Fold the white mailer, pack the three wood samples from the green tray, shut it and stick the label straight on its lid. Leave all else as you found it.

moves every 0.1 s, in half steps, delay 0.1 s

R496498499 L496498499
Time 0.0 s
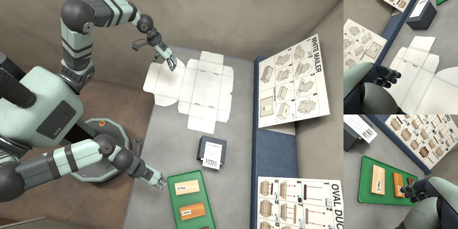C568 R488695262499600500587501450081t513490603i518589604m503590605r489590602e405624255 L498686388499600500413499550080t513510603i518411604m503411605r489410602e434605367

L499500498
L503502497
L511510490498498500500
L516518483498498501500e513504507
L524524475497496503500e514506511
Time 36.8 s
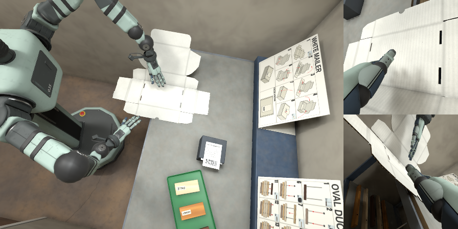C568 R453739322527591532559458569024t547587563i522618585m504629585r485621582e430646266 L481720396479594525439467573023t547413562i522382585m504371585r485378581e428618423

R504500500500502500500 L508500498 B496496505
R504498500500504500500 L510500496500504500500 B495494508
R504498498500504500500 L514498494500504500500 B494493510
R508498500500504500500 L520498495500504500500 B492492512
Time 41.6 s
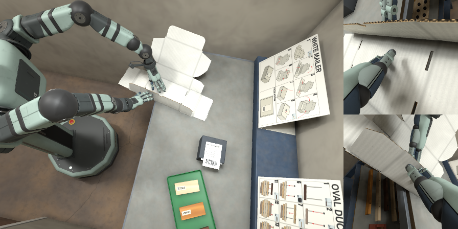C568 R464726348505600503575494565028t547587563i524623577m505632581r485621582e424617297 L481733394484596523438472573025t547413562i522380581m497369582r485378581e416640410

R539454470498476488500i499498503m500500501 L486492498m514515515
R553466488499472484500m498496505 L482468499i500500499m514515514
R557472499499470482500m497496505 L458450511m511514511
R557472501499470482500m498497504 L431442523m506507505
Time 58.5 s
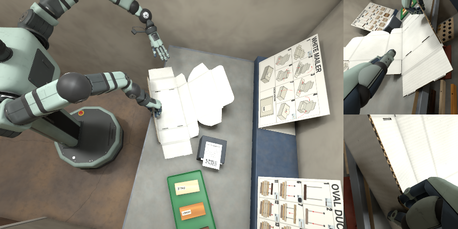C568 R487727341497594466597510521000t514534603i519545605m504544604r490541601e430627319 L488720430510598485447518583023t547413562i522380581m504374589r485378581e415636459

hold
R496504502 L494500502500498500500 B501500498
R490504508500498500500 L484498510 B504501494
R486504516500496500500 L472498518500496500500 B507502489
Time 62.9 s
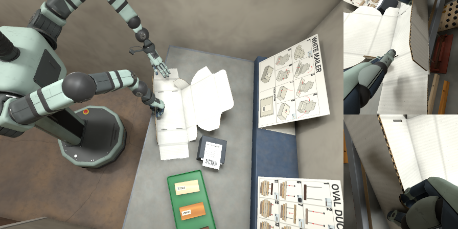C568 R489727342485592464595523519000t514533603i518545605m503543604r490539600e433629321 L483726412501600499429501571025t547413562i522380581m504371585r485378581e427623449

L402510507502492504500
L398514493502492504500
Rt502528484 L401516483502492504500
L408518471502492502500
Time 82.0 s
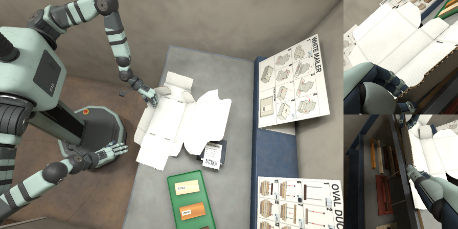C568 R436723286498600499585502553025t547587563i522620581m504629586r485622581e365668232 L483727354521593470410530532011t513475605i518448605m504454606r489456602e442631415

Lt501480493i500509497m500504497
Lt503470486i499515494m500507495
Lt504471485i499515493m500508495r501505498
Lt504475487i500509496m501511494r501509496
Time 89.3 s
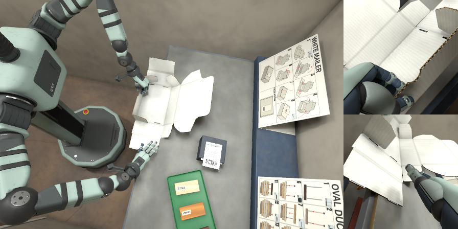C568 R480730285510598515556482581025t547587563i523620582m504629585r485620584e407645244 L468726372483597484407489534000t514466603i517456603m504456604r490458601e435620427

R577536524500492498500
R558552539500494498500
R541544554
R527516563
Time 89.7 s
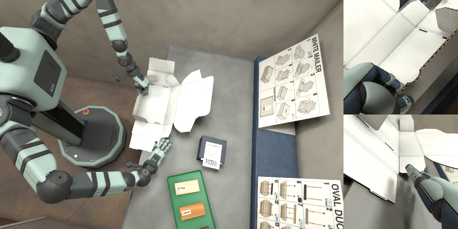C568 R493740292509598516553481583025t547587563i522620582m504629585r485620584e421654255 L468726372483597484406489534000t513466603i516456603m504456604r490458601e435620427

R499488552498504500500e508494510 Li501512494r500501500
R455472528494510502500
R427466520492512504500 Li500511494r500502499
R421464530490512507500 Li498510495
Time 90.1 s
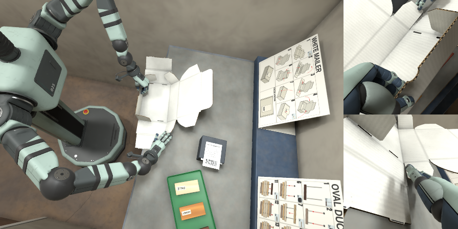C568 R488736300509599513558484580025t547587563i523620581m502629586r485620584e418648252 L468726373483597484406489533000t514467603i519456603m504457604r490459601e435620427

R436464549490514507500
R455462566492514506500m502500500
R476470575492514506500
R492480577492512506500m502501499
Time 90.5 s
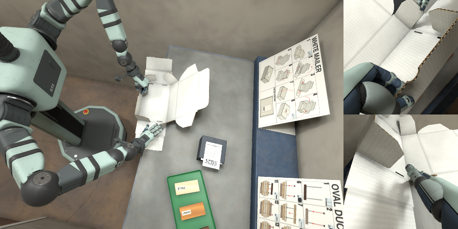C568 R478729311505600506567492574024t547587563i523620581m503628587r485620584e417640253 L467726372483597484406490534000t514466603i518456603m504457604r490460601e435620427

R506492572492512506500i499500500m503501498
R515502565492514506500e547498558 Lt499475487i499511495
R516506547494512504500
hold
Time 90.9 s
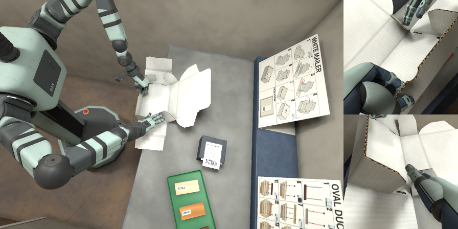C568 R480729324501600501573498568025t547587563i522620581m505629585r485620584e425638263 L468726372483597484406489534000t514466603i518456603m504457604r490460601e435620427

R485496483m500501499
R457492442
R442490417m499501499
R435490411m499500501
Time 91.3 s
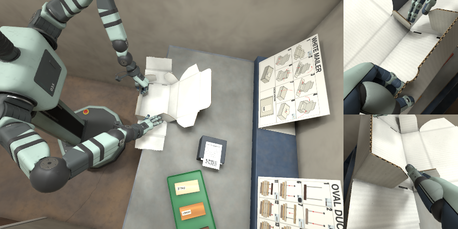C568 R474727315501600501574498568025t547587563i522620581m505630584r485620584e418636255 L468726373483597484406490534000t514466603i518456603m504457604r490460601e435620427

R433492411
R433494413500498500500m499499502
R430506419504498496500e394540427
R424522428510498492500m499500500e376570428 Lt498475486r501502499
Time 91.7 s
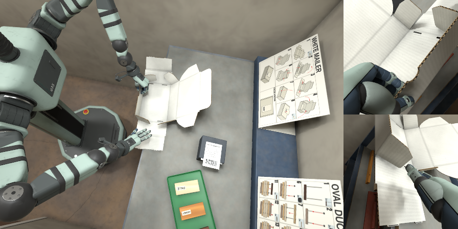C568 R460727297503600502573496568025t547587563i522620581m504629585r485620584e398640240 L468726373483597484406490534000t514466603i518456603m504457604r490460601e435620427

R418534432513498487500m500501498e361594441
R421536438513498485500e346612460
R425544444513498485500e351618486
R433556449513496487500m500501498
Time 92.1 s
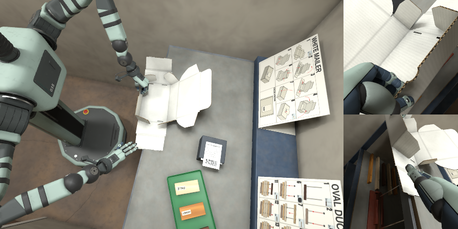C568 R444735284513598512571482568025t547587563i522620581m504628587r485620584e366662231 L467726372483597484406490534000t514466603i518455603m504457604r490460600e435620427

R454566462510498492500m500501499
R485570485e536474494
R506570500e620426490
R519558523m500502497
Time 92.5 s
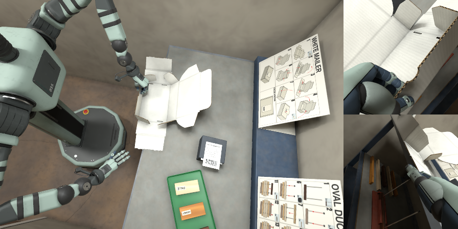C568 R439749280516597517569477568025t547587563i522620581m504629586r485620584e369661231 L467726372483597484406490534000t514466603i518455603m504457604r490460600e435620427

R533534556
R536494576500498498500
R527444565498496500500m500501498
R516408539496494502500m500501499
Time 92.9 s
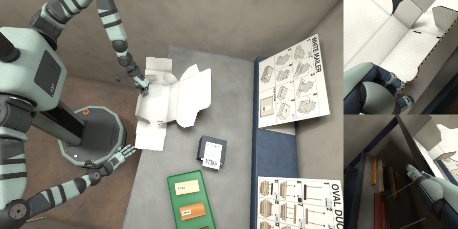C568 R446749291516597516568477569024t547587563i522620581m504628587r485620584e389654234 L468726372483597484406489534000t514466603i518456603m504457604r490460600e435620427

R509394524494494504500m500502498
R507402522494492504500m500501498r500501498
R507422526496492504500r500500499 Lt497475487i499512494m500509495r500501500
R508438532496494504500m500501498
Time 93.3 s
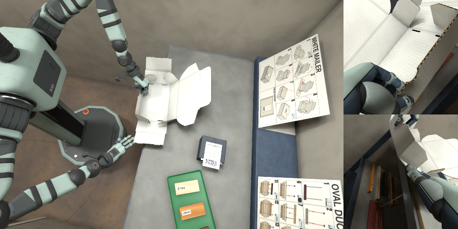C568 R448730296512598514565482573023t547587563i522620581m503626589r485619585e384646234 L468726372484597484406490534000t513466603i517455603m503457604r490460601e435620427

R510442534496494504500m500503496r500500499
R510446538496494502500r500503496
R512454547496494502500 Lt499475487i500513493r500502499
R513460555496494502500
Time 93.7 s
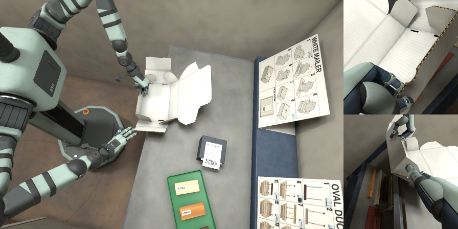C568 R450720304509599511563486576024t547587563i522620581m504626588r486619586e390636238 L468726372484597484406490534000t512466603i517455603m501457604r490460601e435620427

R513462559496494504500m500503497e552458535
R515470559496494502500 Li499512494r500501500
R515484559496494502500m501503497
R513494559496494502500m501503496
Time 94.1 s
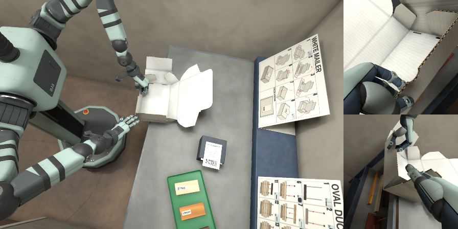C568 R454714315506599508560489579024t547587563i522620581m503628586r486619585e401628246 L468726373484597484406490533000t513467603i521455603m502458603r490460601e435620427

R513498561496494502500m501503496 Lt498474486i496510495m502507496r500499500
R515506563496494502500
R515520565496494502500m501502498 Li497511494m503508496
R510518536m501502498 Lt500475487i499513493r501503499
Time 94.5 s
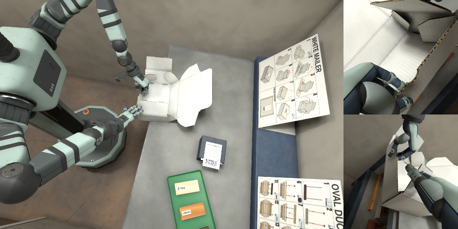C568 R457716328504600506557493582026t547587563i522620581m503630583r486619585e414625257 L467726373483597484406490534000t512466603i517455603m502456604r490459601e435620427

R503496478498498502500m502502498
R498476428
R493470410m500499502 Li498512495m498509496r500501499
R493470410m500499501
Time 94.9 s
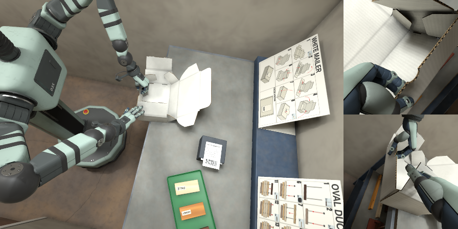C568 R457713318503600506556493582027t547587563i522620581m505633581r486619585e406624251 L468726373484597484406490533000t513467603i520455603m506456605r490460601e435620427

R496468414m500499502e432508453
R496468416m500499501e432516455 Lt499474486i495511494
R494466416e432522459
R495472434m499499501
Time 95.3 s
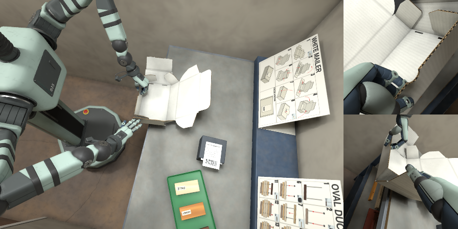C568 R456706300503600506556493583026t547587563i522620581m504631583r486619585e390628241 L467726372483597484406489534000t512467603i518456603m504457605r490460601e435620427

R496484468m499498502 Li499512494m500509495
hold
hold
Lt501474486i495510495
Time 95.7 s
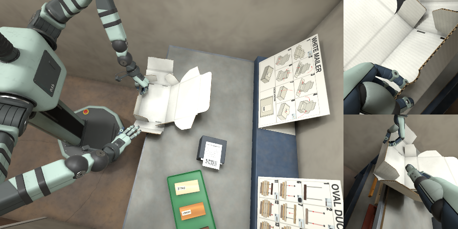C568 R456705296503600506556494583025t547587563i522620581m503629586r486619585e387628240 L468726373483597484406489533000t512468603i523456603m501458604r490460601e435620427

hold
R498498500 Li495510495m503509495
R498500498 Li497511494m503510494
hold
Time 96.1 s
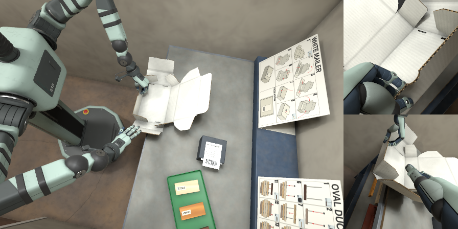C568 R456705296503600505556494583025t547587563i522620581m503629586r486619585e387628240 L467726372483597484406489534000t512467603i518456603m504457605r490459601e435620427

Lt502474487i499512494m500509495
hold
hold
R518498503 L536498504500484500500
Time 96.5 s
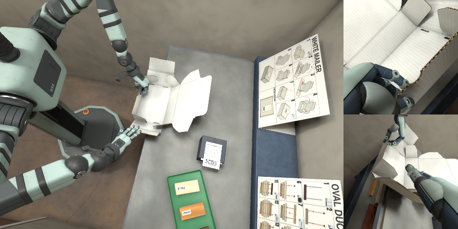C568 R456705296503600505556494583025t547587563i522620581m503629586r486619585e387628239 L468726373483597484406489533000t513468604i523457602m503458604r490459601e435620427

R538498504 L575498508500472500500t502473486i494510495m501507496
R548500506 L586498508500478500500
R548500506 L577500508
R546496506 L569500509
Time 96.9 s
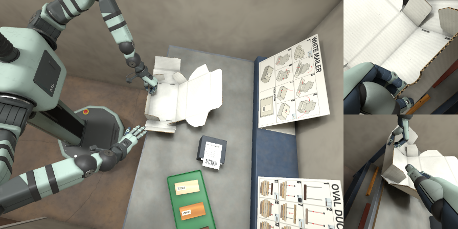C568 R465705296503600505556494583025t547587563i522620581m503629586r486619585e395626244 L483726373485597482403489521000t512467603i518457602m505457604r490459601e437623423

R544496506 L567500509
R546498506 L566500507498502500500
R544498506 L562500507
R526498505 L540500506
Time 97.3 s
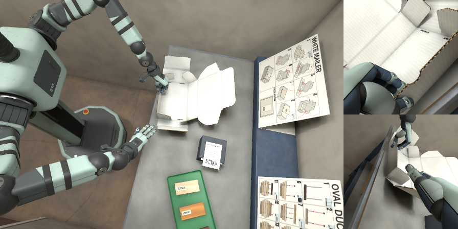C568 R475705297503600505556494583025t547587563i522620581m503629586r486619585e403625248 L497726374485597482403489522000t512467603i518457602m505457605r490459601e440628421

R508498502
hold
Lt504474486i498511494r500503498
hold
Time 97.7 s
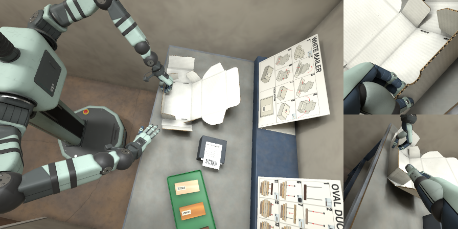C568 R476705297503600505556494583025t547587563i522620581m503629586r486619585e404625249 L499726375486597482403490522000t512467603i517457602m505457605r490459601e440628421

hold
hold
L496500500
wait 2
Rr500503496
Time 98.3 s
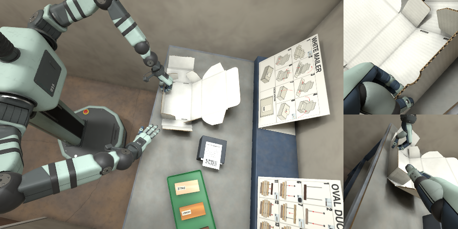C568 R476705297503600505556494583025t547587563i522620581m503629586r486619585e404625249 L499726374486597482403490522000t512467603i515457602m505457604r489459600e440628421

Rt511493503i499499502m500499501
Rt525469514i498495504m500495503r500502498
Rt518440528i497493506m500489505r502496502
Rt489418531i497492506m500486504r503495502
Rt451414515m500488501r503494502
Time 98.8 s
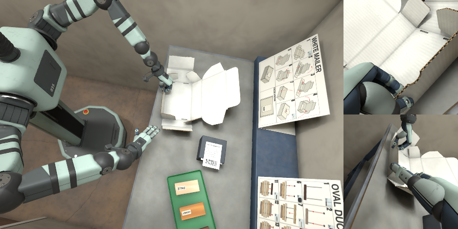C568 R476705297503600505556494583058t569546584i520615587m504620590r487617586e404625249 L499726374486597482403490522000t512467603i515457602m505457604r489459600e440628421

Rt448438500i498497502r502498499
Rt464467491r501498500
Rt485487492r500498501
R500496508t498497498i500490508m500490508r500487509 Lt503480491i502508496m499507497r501502499
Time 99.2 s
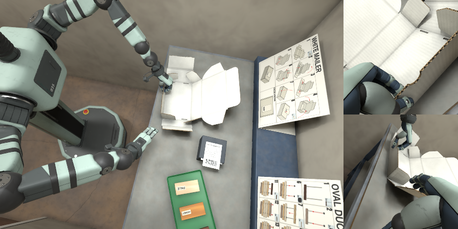C568 R476705297503600505556494583081t516472593i517611590m504610591r489613587e404625249 L499726374486597482403490522000t512467603i515457602m505457604r489459600e440628421

R508490534498494500500t498508506i500489509 Lt501493498i501503499m500502499r500501500
R517482561496486502500t498504504i500499501m500501500r500499500 Lt500501500i499500500m501500500r500499500
R522476579496484502500t498502501i500500499m500502499r500501499 Li499500500m501499500
R522476583496484502500t499503501i500498501m500498501r500498502 Lt500500499i499499500m500499500r500499500
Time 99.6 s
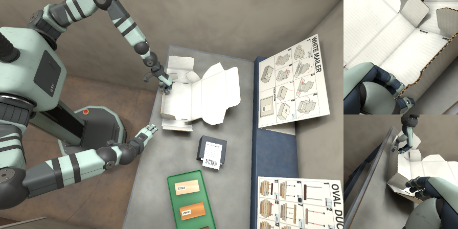C568 R479702305502600504551496586081t513475595i517604595m504605595r489605593e410622256 L499726374485597482403489522001t512470604i515457602m505456605r489458601e440628421

R522476581496484502500t500506503i500492505m500492505r500492506 Li499498500m500498500r500498500
R522476581496482502500t500509506i500490507m500490507r500490507 L496494502t500500499i499498500
R522476581498482502500t500510506i500489507m500489507r500489506e545500560 L488476503t500504500i499493501m501494500r499494500
R520478575498484502500i500489506m500489506r500489504e541504556 L478456505t500503500i500494501m500495500r500494501
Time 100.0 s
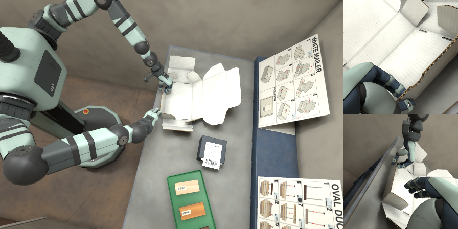C568 R484698321500600501540499592081t513482600i517596601m504597601r489596599e420620268 L499726375485597482403489522004t512471603i514455602m504454605r489456600e440627421

R510486548t500505503i500489504m500489503r500489502 L466436510502500498500t500507501i500490502m500492500r500491501
Rt500506502i500489502m500489501r500490501 L457428520502498496500t500503501m499496500r500493501
R496496500t500508502i500490500m500489500r500490500 L452442544506494492500t500505501i502490502m499494500r500491501
Rt500510502i500490500m500489500r500490500 L451464567507490486500t500502500m499498500r500495501e458462550
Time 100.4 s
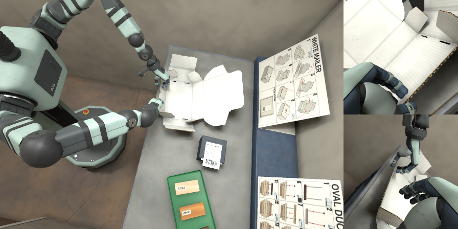C568 R487696330499600501535500594080t512490603i517581606m504583605r489582602e422620273 L492713378488598482402492520019t512477604i515446604m504445605r489446602e432615427

Rt500510501i500491500m500489500r500490500 L454482582509488484500t500505500i502492501m500495500r500494500e461472554
Rt500510500i500495500m500490500r500494500 L456486586509486484500t500502500i501497500m500498500r500498500e461478552
Rt500502500i500496500m500495500r500495500 L454488586511486483500t500504500i501495500m500496500r500496500
Rt500501499i500496500m500497500r500496500 L452486585511488481500i501498500m500498500r500498500
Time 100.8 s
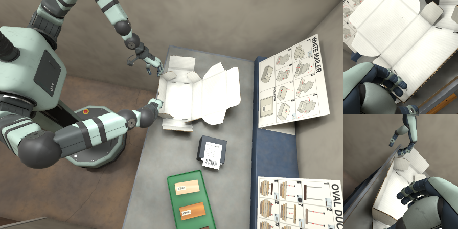C568 R487695330499600501535500594055t513503605i517571605m504570605r489572602e422620273 L483709395501599488401502511028t512480604i517438605m503441605r489440602e423609439

Rt500504500 L452486585511488481500t500505500i501495500m500495500r500495500
Rt500508500 L454486582509486484500t500503500i500498500m500498500r500498500
Rt500503500i500498500m500498500 L454486584509486484500t501505500i500495500m500495500r500495500
Rt501512499i500492499m500495499 L458488578509488484500t501507500i500493500m500493500r500493500
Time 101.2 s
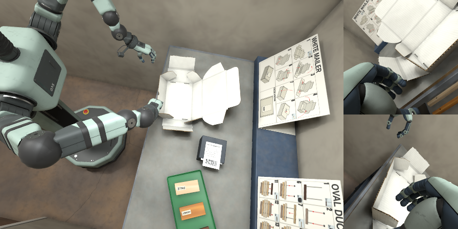C568 R486695330499600501535500594048t513507605i517568606m504568605r489568602e422620273 L474706412514599496401515502037t512485604i518433605m503437605r489436602e412607450

Rt500501500i501500500m499500500 L472492549507492490500t500510500i500490500m500490500r500490500
Rt500502500 L489496519t500511500i500489500m500489500r500489500
Ri500504500 Lt500511500i500491500m500489500r500489500
R500500496500498500500m500501500 Lt500511500i500490500m500489500r501490500
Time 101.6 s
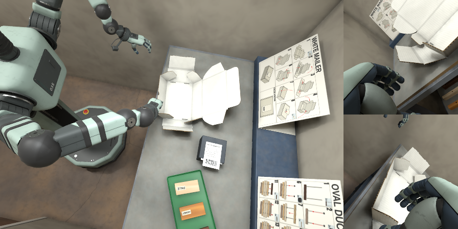C568 R486695330499600501535500594043t513511605i518567605m503567605r489568602e423620273 L470705421521598500402521499060t512496604i518421605m503425605r489424602e407608455

R498500498 L498500498t500511499i500489498m500489500r501490500
Lt500511498i500489496m500489499r500489499
R496498500 L496498500t500511496i500490494m500490497r500489497
R498488500e502494502 L498488500t500511495i500489493m500490495r500490495e500494504
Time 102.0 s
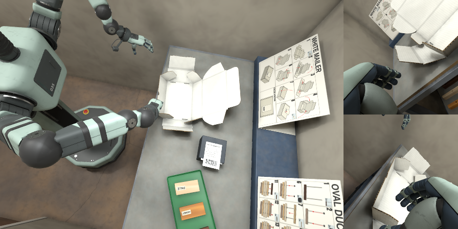C568 R486696330499600501534500594044t513511605i517567605m503568605r489568602e423620273 L470705421521598500402521499080t513510603i518408603m503411605r490410602e407608455

R498472500e502476502 L498472498t500511494i500489492m500489493r500490494e500478504
R498456500e502462502 L498456498t500511493i500489492m500489493r500490494e500462500
R496448498e500456502 L498448500t497511493i500491493m500489493r500491494e498452496
R496448498e500456502 L498448500t500509492m500490493r500490492e498452496
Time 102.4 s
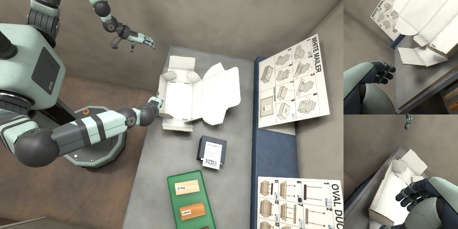C568 R487689330499600501534500594044t513511605i517567605m503568605r489568602e422613273 L470699421521598500402521499080t512524596i518394593m503397597r490398595e406601455

R498454498e502458502 L498454500m500494495e502456498
R498466500e506464504 L498466498e510464501
Re508480502 L498482500e512480501
R498496500
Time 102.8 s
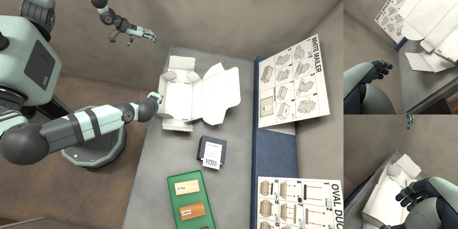C568 R486681330499600501534500594044t513511605i517567605m503568605r489568602e423605273 L470690421520598500402520499080t513531589i518390590m503390591r489389588e407593455

hold
L498498498
hold
hold
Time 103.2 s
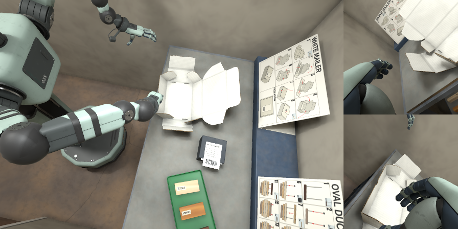C568 R487681330499600501534500594044t513511605i517567605m503568605r489568602e423605273 L470690421520598500402520499080t513531589i518390590m503390591r489389588e407593455

B505497503
B515490510
B526482518
B536476524
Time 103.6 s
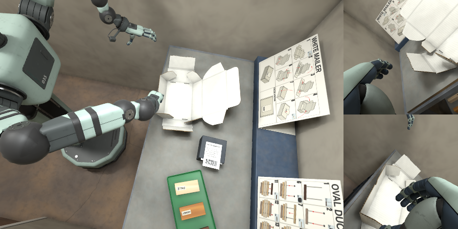C568 R489680330499600500533500595044t513511605i517567605m503568605r489568602e430606271 L471690422521598500402521497080t513531589i518390590m503390591r489389588e410593452

B544471529
B550468532
B551466534
B550467533
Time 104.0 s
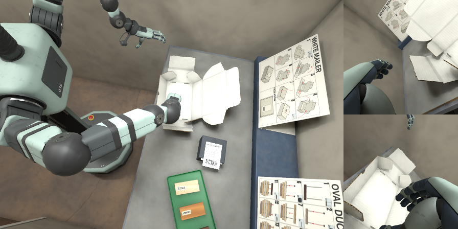C568 R511681328499600501525500597044t513511605i517567605m503568605r489568602e457606265 L485690417520598503403520489080t513531589i518390590m503390591r489389588e420593444

B546470530
B539475526
B529480520
B518487513
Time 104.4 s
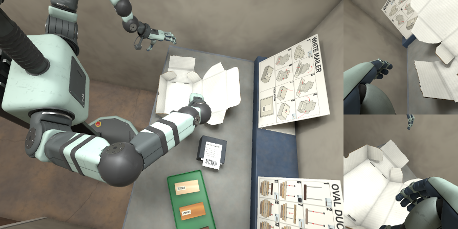C568 R531681329498600501516500599044t513511605i517567605m503568605r489568602e480605261 L498690415520598504404520480080t513531589i518390590m503390591r489389588e429593437

B508495505
hold
R493496503
hold
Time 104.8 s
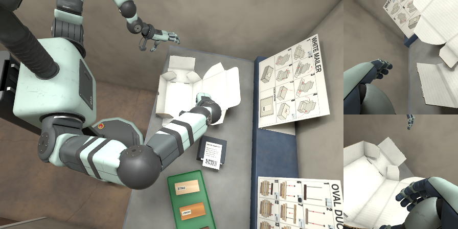C568 R533680329499600500515500599044t513511605i517567605m503568605r489568602e482605260 L499690416520598505404521479080t513531589i518390590m503390591r489389588e430593437

hold
hold
hold
hold
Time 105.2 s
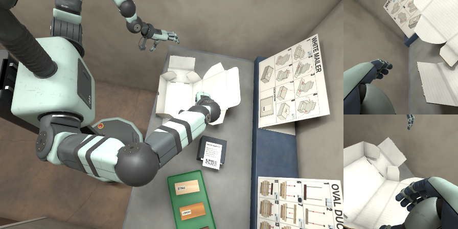C568 R534681329498600500515500599044t513511605i517567605m503568605r489568602e483605261 L500690416520598505404520479080t513531589i518390590m503390591r489389588e431593436

hold
hold
hold
R498506498 L500504498
